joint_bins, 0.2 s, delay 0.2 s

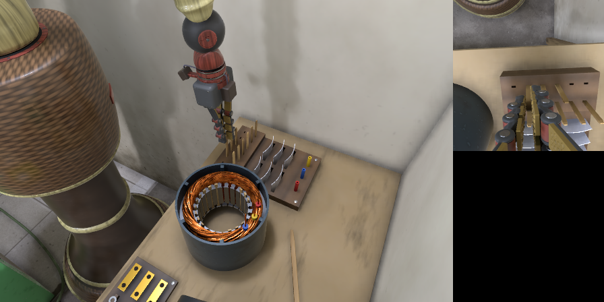R joints 22 21 52 95 -19 6 44, 464 -184 119, 7 -7 -99, 73 68 0, 6. Torso joints 391. Camera 335 -710 684, 16 63 -76, 95 -29 -4

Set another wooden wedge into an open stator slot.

131 113 120 140 139 139 124 0 128
